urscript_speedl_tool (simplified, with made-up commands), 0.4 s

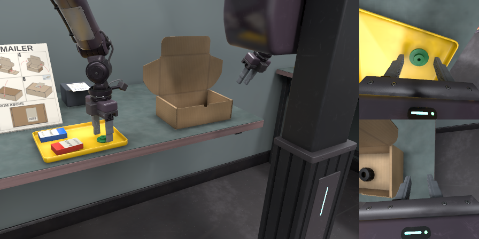R 277 314 1237, -39 89 24, 79 19 58, 34. L -227 422 894, 0 100 0, 71 -1 -71, 63. Base. Camera 447, 2 37 93, 100 -4 0

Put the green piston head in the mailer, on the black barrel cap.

right: speedl(in_tool([-0.001, 0.000, -0.001, 0.00, 0.00, 0.00]), a=5)
right: rq_move(177)
left: speedl(in_tool([0.000, 0.003, 0.006, -0.01, 0.00, 0.00]), a=5)
left: rq_move(201)
set_base([0.000, 0.000, 0.000])
